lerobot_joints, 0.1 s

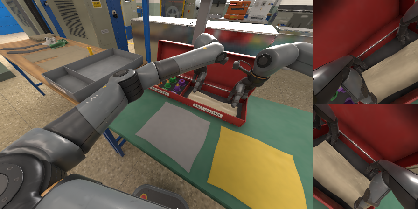R joints 84 76 -77 85 -87 81 -135, 576 -251 59, -39 12 -91, 87 -27 -41, 80, tips 17 -2 124, 28 95 125, 6 95 124, -13 40 67. L joints 87 15 -58 60 72 -91 42, 638 -79 62, -40 11 -91, -87 26 41, 80, tips 17 2 124, 28 -95 125, 6 -95 124, -13 -40 67. Torso joints 461. Base. Head 14 46. Camera 128 20 417, 68 17 -72, 25 -97 0
{"right_j1.pos": 84.2, "right_j2.pos": 76.1, "right_j3.pos": -76.6, "right_j4.pos": 84.9, "right_j5.pos": -87.1, "right_j6.pos": 81.2, "right_j7.pos": -135.4, "right_grip.pos": 83, "right_thumb_x.pos": 16.6, "right_thumb_y.pos": -1.6, "right_thumb_z.pos": 123.5, "right_index_x.pos": 28.0, "right_index_y.pos": 95.1, "right_index_z.pos": 124.8, "right_middle_x.pos": 5.6, "right_middle_y.pos": 95.0, "right_middle_z.pos": 124.4, "right_ring_x.pos": -13.1, "right_ring_y.pos": 40.3, "right_ring_z.pos": 66.5, "left_j1.pos": 87.2, "left_j2.pos": 15.4, "left_j3.pos": -58.2, "left_j4.pos": 59.5, "left_j5.pos": 71.6, "left_j6.pos": -91.0, "left_j7.pos": 41.7, "left_grip.pos": 83, "left_thumb_x.pos": 16.6, "left_thumb_y.pos": 1.6, "left_thumb_z.pos": 123.5, "left_index_x.pos": 27.9, "left_index_y.pos": -94.5, "left_index_z.pos": 124.6, "left_middle_x.pos": 5.6, "left_middle_y.pos": -94.9, "left_middle_z.pos": 124.5, "left_ring_x.pos": -13.1, "left_ring_y.pos": -40.4, "left_ring_z.pos": 67.0, "t1.pos": 460.5, "forward.pos": 0.0, "left.pos": 0.0, "turn_left.pos": 0.0, "pan.pos": 14.3, "tilt.pos": 45.7}

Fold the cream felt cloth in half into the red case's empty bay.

{"right_j1.pos": 84.3, "right_j2.pos": 76.4, "right_j3.pos": -76.5, "right_j4.pos": 85.5, "right_j5.pos": -87.8, "right_j6.pos": 80.7, "right_j7.pos": -135.1, "right_grip.pos": 83, "right_thumb_x.pos": 17.3, "right_thumb_y.pos": -1.0, "right_thumb_z.pos": 123.4, "right_index_x.pos": 27.7, "right_index_y.pos": 95.2, "right_index_z.pos": 124.7, "right_middle_x.pos": 5.6, "right_middle_y.pos": 94.9, "right_middle_z.pos": 124.3, "right_ring_x.pos": -13.5, "right_ring_y.pos": 40.2, "right_ring_z.pos": 65.9, "left_j1.pos": 87.2, "left_j2.pos": 15.6, "left_j3.pos": -58.3, "left_j4.pos": 60.1, "left_j5.pos": 71.1, "left_j6.pos": -90.6, "left_j7.pos": 42.0, "left_grip.pos": 83, "left_thumb_x.pos": 16.8, "left_thumb_y.pos": 1.5, "left_thumb_z.pos": 123.5, "left_index_x.pos": 28.0, "left_index_y.pos": -94.7, "left_index_z.pos": 124.5, "left_middle_x.pos": 5.6, "left_middle_y.pos": -94.9, "left_middle_z.pos": 125.0, "left_ring_x.pos": -13.2, "left_ring_y.pos": -40.4, "left_ring_z.pos": 67.2, "t1.pos": 460.5, "forward.pos": 0.0, "left.pos": 0.0, "turn_left.pos": 0.0, "pan.pos": 14.3, "tilt.pos": 45.7}
